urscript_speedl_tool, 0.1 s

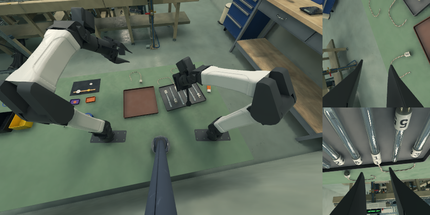R 124 554 438, -16 80 57, -94 6 -34, 40. L -163 352 481, 51 68 54, -38 73 -57, 42. Camera 627, 0 88 48, 100 0 0

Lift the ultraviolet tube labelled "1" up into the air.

speedl(in_tool([-0.015, -0.003, 0.003, 0.03, -0.07, 0.05]), a=5) # right
rq_move(118) # right
speedl(in_tool([0.007, -0.043, 0.010, 0.04, 0.00, 0.22]), a=5) # left
rq_move(112) # left
